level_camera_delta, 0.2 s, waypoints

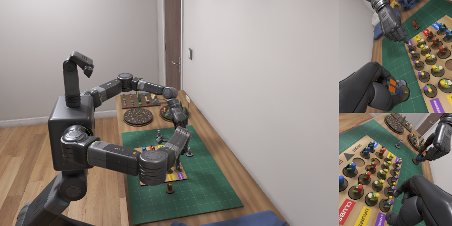R 28 785 1181, 1 100 1, -8 -1 100, 24, tips 15 20 124, 15 73 125, 6 43 74, -10 41 65, -22 40 58. L 40 743 1400, 7 100 4, -41 0 91, 3, tips 15 -35 124, 15 -62 126, 7 -44 70, -10 -41 62, -22 -40 56. Base. Camera 875, 0 41 91, 100 1 0

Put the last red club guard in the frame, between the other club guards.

R493500473500481501499t500500500i500500500m500500500r500499500l500499501 L474501478500551499497t500497499i500503499m500500500r500500500l500500500 B500500500
